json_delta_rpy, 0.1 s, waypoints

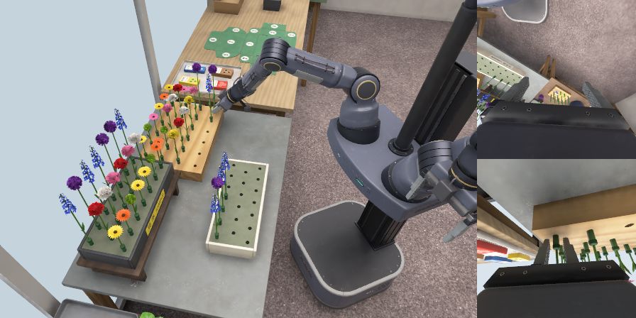R 488 -610 820, 51 -43 -75, 65 76 0, 26. L 301 369 1235, 19 0 -98, 0 100 0, 110. Base. Camera 865 609 1914, -25 -61 -75, -93 37 1

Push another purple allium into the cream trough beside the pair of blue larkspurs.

{"right": {"position": {"x": 1.6, "y": -1.2, "z": -1.3}, "rotation": {"roll": -0.1, "pitch": -0.1, "yaw": 0.0}, "grip": 0.15}, "left": {"position": {"x": -0.3, "y": 0.7, "z": -0.2}, "rotation": {"roll": -0.4, "pitch": 0.5, "yaw": 0.1}}, "base": {"forward": 0.1, "left": 0.0, "turn_left": 0.0}}
